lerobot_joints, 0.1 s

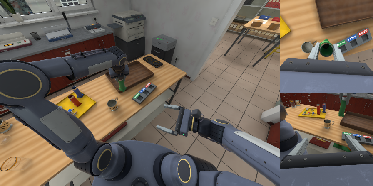R joints 5 -14 -7 148 63 55 43, 270 -75 242, 31 88 -36, 95 -29 12, 110. L joints -6 16 13 96 -41 65 59, 496 210 250, 30 16 -94, 47 -88 0, 38. Torso joints 437. Base. Camera 47 11 685, 62 9 -78, 15 -99 0
{"right_j1.pos": 5.2, "right_j2.pos": -14.4, "right_j3.pos": -7.0, "right_j4.pos": 147.7, "right_j5.pos": 63.1, "right_j6.pos": 55.1, "right_j7.pos": 43.4, "right_grip.pos": 100, "left_j1.pos": -5.8, "left_j2.pos": 16.2, "left_j3.pos": 12.6, "left_j4.pos": 96.0, "left_j5.pos": -40.8, "left_j6.pos": 64.6, "left_j7.pos": 59.2, "left_grip.pos": 34, "t1.pos": 437.0, "forward.pos": 0.0, "left.pos": 0.0, "turn_left.pos": 0.0}

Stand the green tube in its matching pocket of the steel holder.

{"right_j1.pos": 5.2, "right_j2.pos": -14.5, "right_j3.pos": -7.0, "right_j4.pos": 147.7, "right_j5.pos": 63.0, "right_j6.pos": 55.2, "right_j7.pos": 43.5, "right_grip.pos": 100, "left_j1.pos": -9.3, "left_j2.pos": 23.0, "left_j3.pos": 16.2, "left_j4.pos": 93.9, "left_j5.pos": -44.2, "left_j6.pos": 65.1, "left_j7.pos": 65.9, "left_grip.pos": 0, "t1.pos": 436.4, "forward.pos": 0.0, "left.pos": 0.1, "turn_left.pos": 0.0}
